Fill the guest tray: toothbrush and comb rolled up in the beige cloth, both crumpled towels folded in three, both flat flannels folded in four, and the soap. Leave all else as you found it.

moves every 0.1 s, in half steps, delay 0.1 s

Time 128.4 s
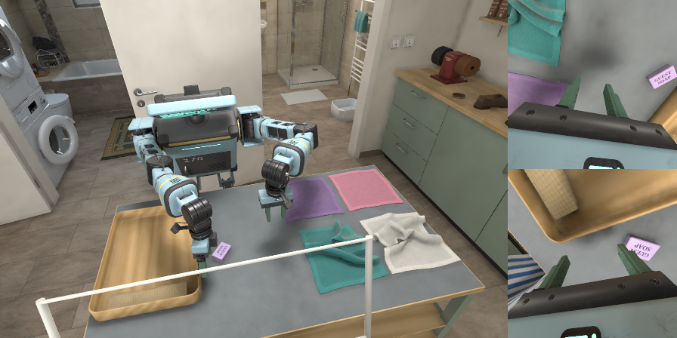C536 R452705399503599486498514599089e406658470 L512694438500600500402500482043e546650505

R495498503501500496497 L491502494498512502500
R491498504503498496500 L484502489495520503500
R491498506503496496495 L480504488495526503500
R490498508503496494500 L478506486495528503500
R488498508503496493496 L475506483495532505500
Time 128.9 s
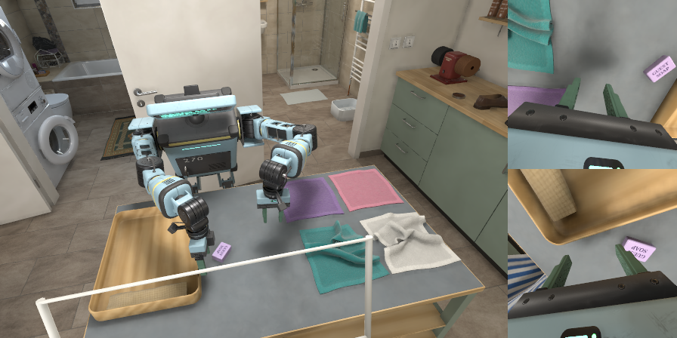C536 R450704401506599488497512599081e398657466 L508694435498600497400498498043e545651504

R488498508505496495500 L473506483493532505500
R488498510505496495497 L475506483493532505500
R490498510503496494500 L476506485493534505500
R486498508503496494496 L476506485495532505500e489500492
R488498510505496493500 L475506483495532505500
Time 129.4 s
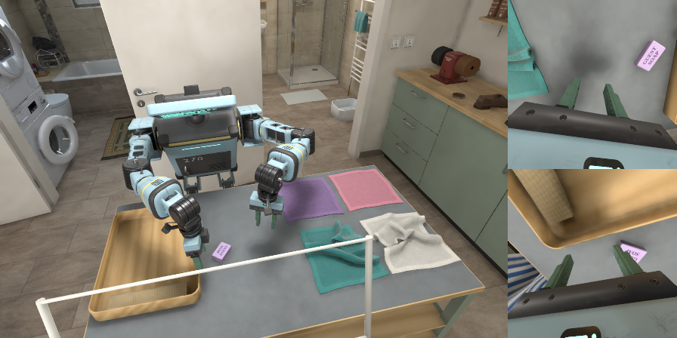C536 R447704403511599491494509599070e388656463 L501696431492599493405495529043e542653502

R488498510505496493496 L475504483493532505500
R488496510503496494500 L474504485493534505500
R488498510503496494497 L474506485493532503500
R488498508503496494500 L474506485493532503500
R488500508503496494496 L474506485495532505500
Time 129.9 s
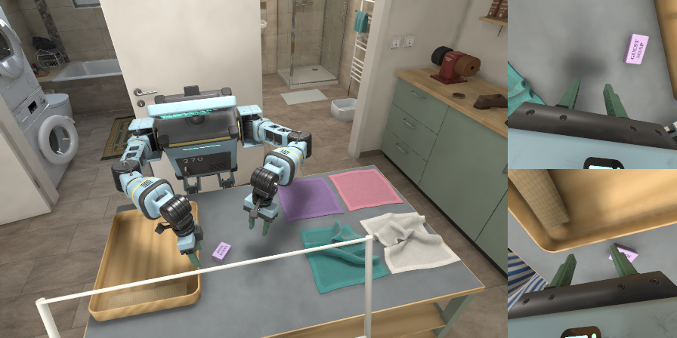C536 R443703406517598495490506599063e379656461 L494697426486599491418494557043e539655499

R488498508505496495500 L474506485495532505500
R488498510505496495496e478496498 L474506485493532505500
R488498510503496493500 L475506483493532505500
R488498508503496493497 L474506485493532505500
R488500508505496495500 L474508485495532505500
